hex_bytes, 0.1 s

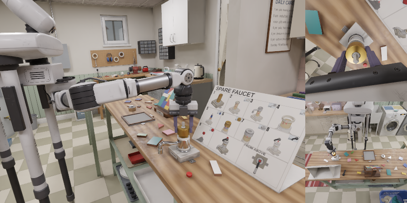R 113 318 689, 0 100 0, 99 0 -14, 50. Base. Camera 439, -1 26 96, 100 6 0

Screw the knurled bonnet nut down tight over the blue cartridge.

8008008007FE801A92A23800800800
